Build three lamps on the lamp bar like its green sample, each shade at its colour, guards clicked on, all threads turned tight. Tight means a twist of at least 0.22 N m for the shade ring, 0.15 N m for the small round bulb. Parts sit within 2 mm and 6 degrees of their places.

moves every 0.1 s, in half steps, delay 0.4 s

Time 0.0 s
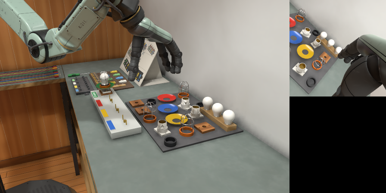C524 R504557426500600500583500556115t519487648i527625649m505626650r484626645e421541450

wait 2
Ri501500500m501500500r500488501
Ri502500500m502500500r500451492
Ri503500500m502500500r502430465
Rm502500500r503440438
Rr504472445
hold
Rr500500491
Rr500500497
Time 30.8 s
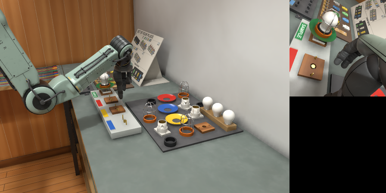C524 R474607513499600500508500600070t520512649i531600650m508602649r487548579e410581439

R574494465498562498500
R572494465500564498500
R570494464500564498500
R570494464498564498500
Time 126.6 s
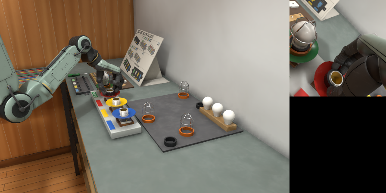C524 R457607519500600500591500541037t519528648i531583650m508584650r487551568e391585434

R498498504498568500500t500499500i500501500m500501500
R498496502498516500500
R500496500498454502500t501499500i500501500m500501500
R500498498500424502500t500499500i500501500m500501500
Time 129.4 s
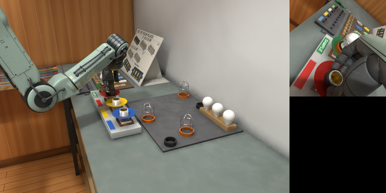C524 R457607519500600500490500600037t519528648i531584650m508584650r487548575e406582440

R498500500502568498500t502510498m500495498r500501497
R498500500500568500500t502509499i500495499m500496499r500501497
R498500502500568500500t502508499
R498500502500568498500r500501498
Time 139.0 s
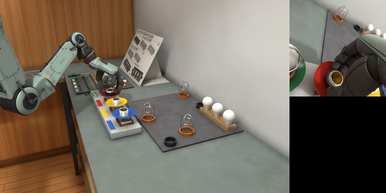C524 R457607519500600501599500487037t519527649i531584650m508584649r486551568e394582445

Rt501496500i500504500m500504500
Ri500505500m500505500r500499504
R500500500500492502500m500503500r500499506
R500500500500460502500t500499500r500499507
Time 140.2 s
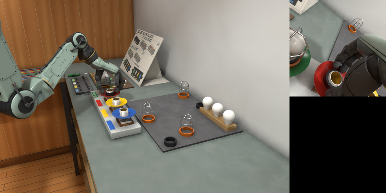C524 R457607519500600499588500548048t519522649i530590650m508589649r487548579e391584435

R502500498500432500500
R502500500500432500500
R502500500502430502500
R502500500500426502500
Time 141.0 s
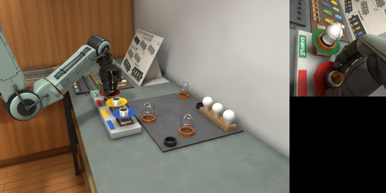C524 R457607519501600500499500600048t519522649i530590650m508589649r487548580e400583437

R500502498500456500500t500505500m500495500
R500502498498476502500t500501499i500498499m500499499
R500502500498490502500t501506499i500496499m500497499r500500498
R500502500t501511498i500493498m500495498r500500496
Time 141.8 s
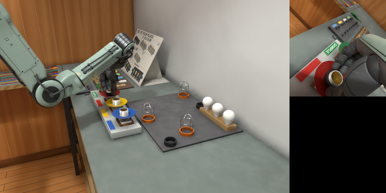C524 R457608519500600500444500583038t520527648i531584650m508584650r487548578e415578446

R500502498500536500500t502520495m499490497r500500497
R500502498500566500500r500501497
R498502500500582500500r500501497
R498502500500584500500i499489497r499501497
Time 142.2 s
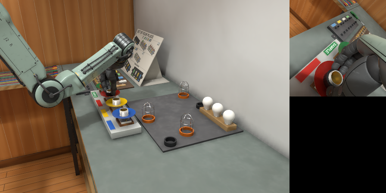C524 R457608519500600500452500587036t519528648i531583650m508583650r487548573e413578446

R498502500500580498500
R498502500500576498500r500501498
R498502500500572498500
R498502500500566498500r500502499
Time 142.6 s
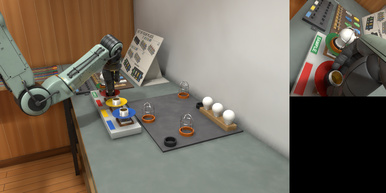C524 R457608519499600500501500600035t519529648i531583650m508583650r487549570e402583437

R498502500500556500500
R500502500500550500500
R500502500500550498500
R498502500500550498500
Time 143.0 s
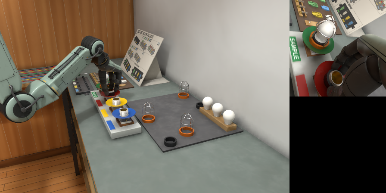C524 R457608519500600500552500585035t518528648i531583650m508583650r487551568e393585432

R498502502500550500500
R500502502500550500500
R500500500500548500500t507519496
R500500500498548500500
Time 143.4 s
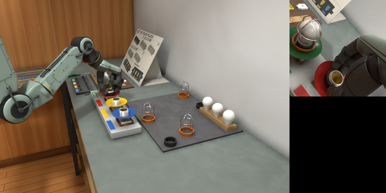C524 R457608519500600500580500559035t517529648i532582650m508583650r486552567e390585432

R500500500498550500500t510519496i497490498m500490497
R500500500498552500500
R500500498500552502500t512520496
R500500498500550502500
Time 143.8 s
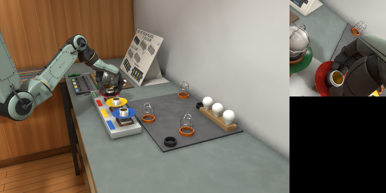C524 R457608519500600501596500527034t514529648i532581649m508583650r486552567e391584437

R500502496498550500500t514520496m499488496
R500500498500488500500t516520496
hold
Rt514521495i498489497m500491497
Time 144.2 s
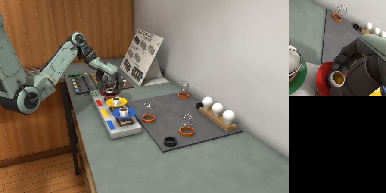C524 R457608520500600501600500490035t512529648i532581650m509585650r486552567e394583445

hold
hold
R500498504t507514497i498492498m500495498
R500496504t502503500i500498500m500499500
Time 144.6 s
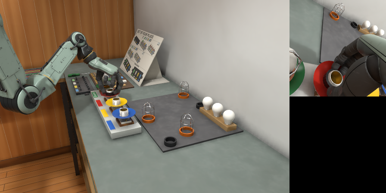C524 R457608519500600501600500496035t518528648i531583650m508582649r486552567e393583443

R500494504t500499500i500501500m500501500
R500492504
Rt501500500i500501500m500501500
Rt501500500i500501500
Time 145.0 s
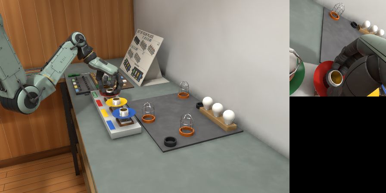C524 R457607519500600501600500496036t518527648i531583650m508583650r486552567e393583443

Rt501497500i500504500m500504500
Rt501495500i500506500m500506500r500498504
Rt501496500r500499506
Rr500499506
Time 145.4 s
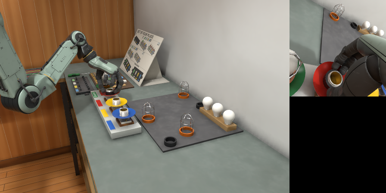C524 R457606519500600501600500496040t518526649i531585650m508585650r486552567e393583444

R500500500500498500500t501501500i499500500m501500500r500499507
R500502500500482500500i500499500m500499500
R498502498500464500500t500503500i500497500m500498500r500498505
R498504496500446500500t500505500i500494500m500495500r500499503
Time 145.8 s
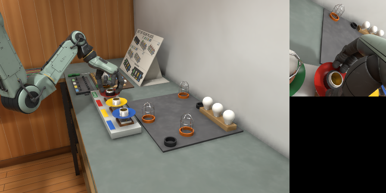C524 R457607519500600501600500496050t519522649i531590650m508590650r486550573e393583444

R500502496500438498500i500494500m500495500
R500504498500450498500t500504500i500495500m500495500
R500506500500468500500t500500499i500498500m500499500
Rt500505499i499497499m500498499r500500498
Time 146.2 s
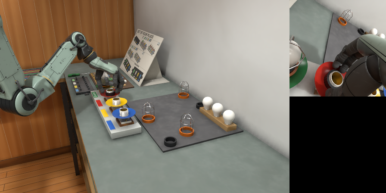C524 R456607519500600500598500521044t519525649i531587650m508588650r486548579e392584438

R500502500500496500500t500510498i499495498m500496498r500500496
Rt500512498i499494498m500495498
Rr500500496
Rt501512498m500495499r500500497
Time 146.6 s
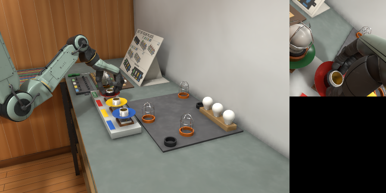C524 R457608519500600500589500546039t520526648i531584650m508585650r486548579e391585434

R500500498500504500500t501515497i499492499m500493498r500500497
R500500498500514500500t501519496i499491498m500492498r500501497
R500502500500526500500i499490498m499491497r500501497
R500502500500538500500t502519496i499489498m499490497r500501497
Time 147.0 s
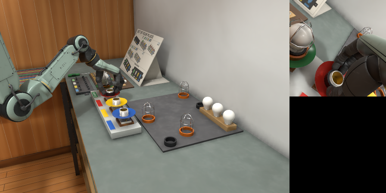C524 R457608519500600500589500546037t520528648i530583650m508584649r486548574e391585434

R500500500500546500500i499490498r500501497
R500502498500550500500t506519496
R500500498500550500500t508519496m500489497r500501498
R500500500498550502500t511518496r500502498
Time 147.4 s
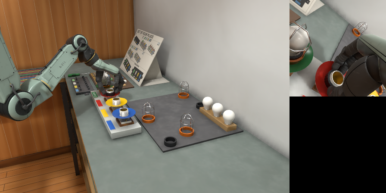C524 R456608519500600500597500525035t515529648i531582650m508585650r486550570e391584436

R500500498498544502500
R500500498500496500500t514518496
hold
Rt515519496
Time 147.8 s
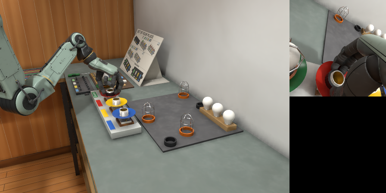C524 R457608519500600501600500494034t512530647i532581650m508585650r486551568e393583444

hold
R500500502
Rt511517497i497491498m499491497
R500498500t505507499i499496499m500496499
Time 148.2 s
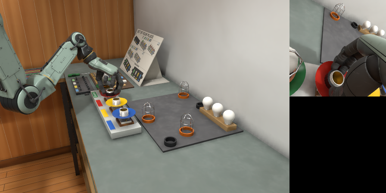C524 R457608519500600501600500496035t515529648i532582650m508584650r486552567e393583443

R500496502t500499500i500501500m501500500
R500494502m500501500
Ri500501500
R500496500t501500500i500501500m500501500
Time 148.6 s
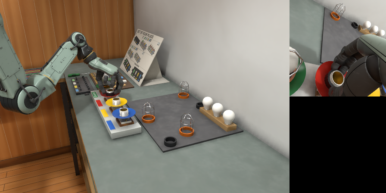C524 R457608519500600501600500496036t515529648i532582650m508584650r486552567e393583443

Rt501498500i500502500m500502500
R500498500t502494500i500507500m500506500r500499502
Rt503494501i499506500m500504500r500497507
Rt503497501i499504500r500497509
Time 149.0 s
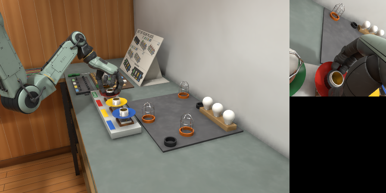C524 R457607519500600501600500495039t515527648i532585650m508586650r486552567e393583444

R500498500i499500500m500499500r500498508
R504482498t502498500i499503500m500503500r500499506
R512466497498502500500t501497500
R543462491r500500502
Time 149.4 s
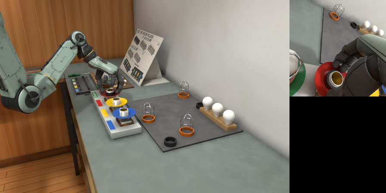C524 R457607519500600501600500495050t517521649i532591650m508591650r486549573e393583444

R577470483498504500500
R606480475500508500500
R620490472500510500500
R626494470500510498500
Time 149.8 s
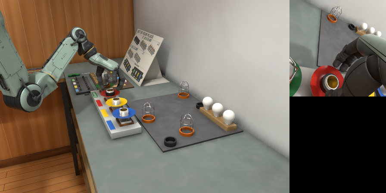C524 R461601518500600500600500494055t519519649i531593650m508593650r486548579e396582447

R626494470500510498500
R626494470500510498500
R626496472500510498500
R626496472500512498500
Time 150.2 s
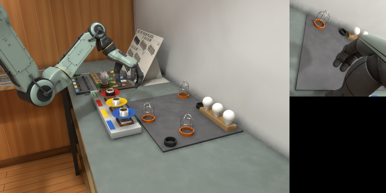C524 R486598512499600500599501488056t519519649i531594650m508594650r486548579e407578452

R624494472500510496500
R626494470500510496500
R626494470500510498500
R622494472502510498500
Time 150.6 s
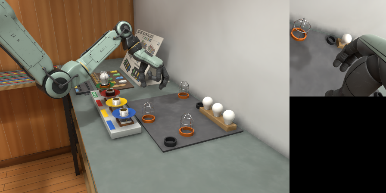C524 R513597506499600500598501480056t519519649i531594650m508594650r486548579e423571456

R616496475502510496500t501500500
R602500478500508496500
R583506481500506496500
R573514485500504496500
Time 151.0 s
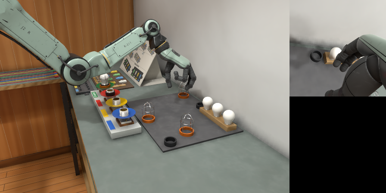C524 R544596499498600500596502472056t519519649i531594650m508594650r486548579e441560459

R553524487
R530532494
R512526499
hold
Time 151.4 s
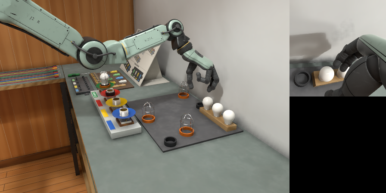C524 R562598494499600500595501468056t520519649i531594650m508594650r486548579e455546460

hold
hold
hold
R500502502
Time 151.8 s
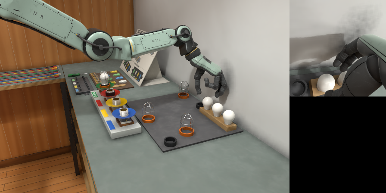C524 R565602494500600500595500468056t520519649i531594650m508594650r486548579e458543460

hold
hold
R500500500
hold
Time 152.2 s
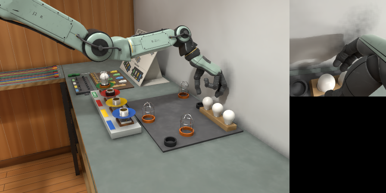C524 R565602494500600500595500468056t520519649i531594650m508594650r486548579e458543460

hold
R500512500
R502524500
R502534500
R502536500t500502500i500498500m500497500
R500532500t500506500i500494500m500494500
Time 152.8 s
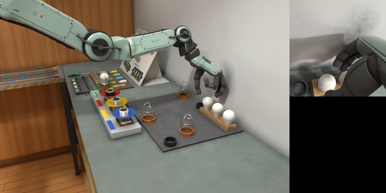C524 R565603494500600500595500468056t520519649i531594650m508594650r486548579e458543460

R500526500t500509500i500491500m500491500
R498518500t500511500i500489500m500490500
R500510500t500511500i500489500m500489500
R500506500t500500499i500499499m500499499
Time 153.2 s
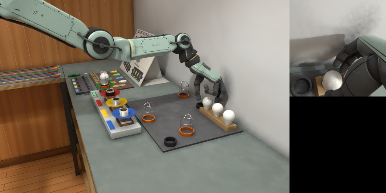C524 R565611494500600500595500468048t520522649i531590650m508590650r486548579e459541461

Rt500504499i499499499m500499499
Rt501509498i499498499m500498498r500500497
Rt501511498i499496499m499496498r500500496
Ri500495499
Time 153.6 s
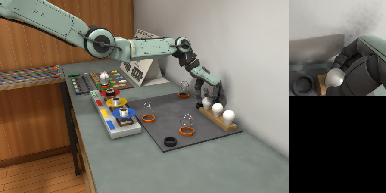C524 R565614494500600500595500468039t519526649i531583650m509584650r486548579e459540461

Rt501510498i500494499m500494499r500500497
Rr500500497
Rt500510498i499494499r500500497
Rr500501497
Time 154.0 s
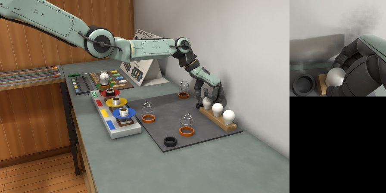C524 R565614494500600500595500468036t520528649i531583650m508584649r486548576e459540461

Rr500501497
R500498500
Rr500501497
hold
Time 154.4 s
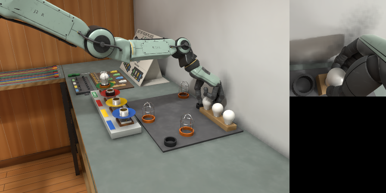C524 R565614494500600500595500468035t520528649i531583650m508583650r486549572e459540461

hold
R498494500t501509498r500502499
R498482500e500482500
R500468500e502460500
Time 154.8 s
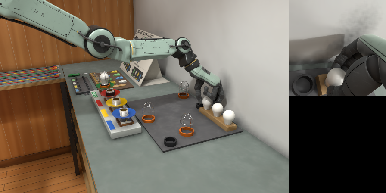C524 R565613494500600500595500468034t519529648i531582650m508583650r486550569e459540461

R500458500e502454500
R498466498e500464500
R500480498e500478500
Re502494500
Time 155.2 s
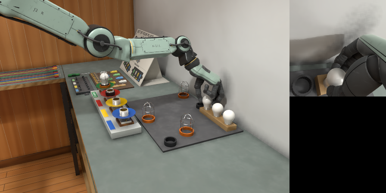C524 R565608494500600500595500468035t519529648i531582650m508583650r486552568e459537461

hold
hold
hold
R496498502
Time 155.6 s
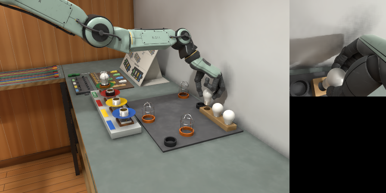C524 R565605494500600500595500468036t519528648i531582650m508583650r486552568e459531461

R482496505500496500500
R467492508500490500500
R457490509500482500500
R449488511500476502500
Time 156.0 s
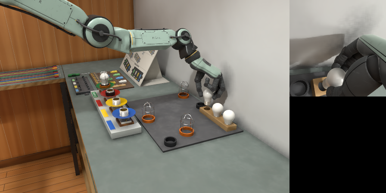C524 R564604494500600500595500469036t519527648i531582650m508583650r486552568e459532461

R445488513500474502500
R445486515500468500500
R437486516500458500500
R429486515500450502500
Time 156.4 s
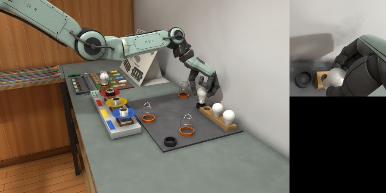C524 R554602496500600500598500482036t519527648i531582650m508583650r486552568e449545457

R423484517502444502500
R419482519502440502500
R417482521500438502500
R415482521500438502500
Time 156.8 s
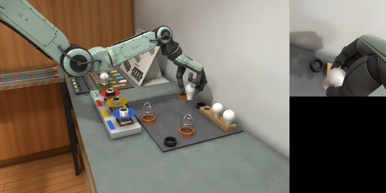C524 R542599499501600499599499510036t519527648i531582650m508583650r486552568e438556452

R415482521500438502500
R417480519502438504500
R417480519502438504500
R417482519500438502500
